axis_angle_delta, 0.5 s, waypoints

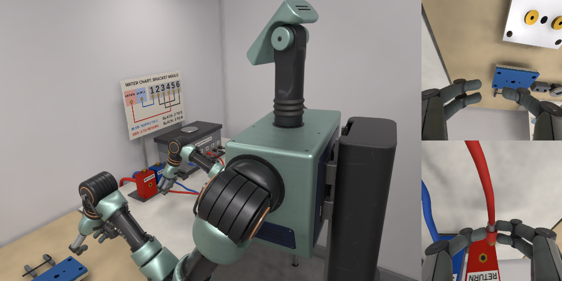R 658 -220 67, 34 13 -93, -12 99 9, 12, tips 0 -16 129, 12 13 130, -12 14 130. L 562 221 144, 43 -1 -90, 1 100 -1, 30, tips 0 24 129, 12 -23 130, -12 -23 130. Base. Camera -122 605 689, 51 -80 -34, -85 -52 -6

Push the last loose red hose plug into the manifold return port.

right position: 4.0 -0.7 -0.2; rotation: 0.04 -0.11 -0.99 9.4; gripper: 0.0; thumb: 0.0 1.4 -0.8; index: 0.0 -1.1 -0.6; middle: 0.0 -1.2 -0.6
left position: 0.0 0.0 0.0; gripper: 3.1; thumb: 0.0 0.1 0.0; index: 0.0 -0.1 0.0; middle: 0.0 0.0 0.0
